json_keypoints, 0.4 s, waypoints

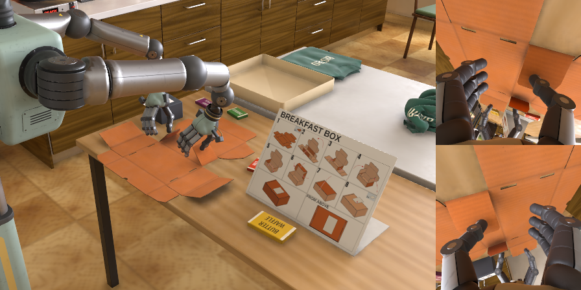R 598 -86 74, -26 36 -90, -96 4 29, 70, tips 0 -45 145, 23 42 146, 0 42 146, -23 42 146. L 597 102 72, -26 -37 -89, 96 4 -29, 69, tips 0 45 145, 23 -43 147, 0 -43 147, -23 -43 146. Base. Camera -434 -1274 1011, 60 62 -51, 72 -70 0
{"right": {"points": [628.3, -129.1, 181.6, 640.6, -87.9, 60.9, 554.7, -84.0, 86.9], "thumb": [0.0, -45.1, 145.0], "index": [23.0, 42.4, 146.3], "middle": [0.0, 42.4, 146.3], "ring": [-23.0, 42.5, 146.3]}, "left": {"points": [628.3, 145.4, 179.2, 640.1, 103.2, 58.8, 554.6, 99.9, 84.8], "thumb": [0.0, 44.6, 145.3], "index": [23.0, -42.5, 146.9], "middle": [0.0, -42.5, 146.9], "ring": [-23.0, -42.6, 146.5]}, "base": [0.0, 0.0, 0.000]}

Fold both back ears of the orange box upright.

{"right": {"points": [629.4, -99.5, 162.9, 641.9, -68.4, 39.2, 555.6, -62.4, 64.9], "thumb": [0.0, -44.8, 144.7], "index": [23.0, 42.8, 146.3], "middle": [0.0, 42.8, 146.3], "ring": [-23.0, 42.8, 146.3]}, "left": {"points": [628.4, 115.9, 160.7, 640.1, 84.0, 37.2, 554.4, 78.9, 63.0], "thumb": [0.0, 44.6, 144.3], "index": [23.0, -42.9, 146.9], "middle": [0.0, -42.9, 146.9], "ring": [-23.0, -42.8, 146.5]}}
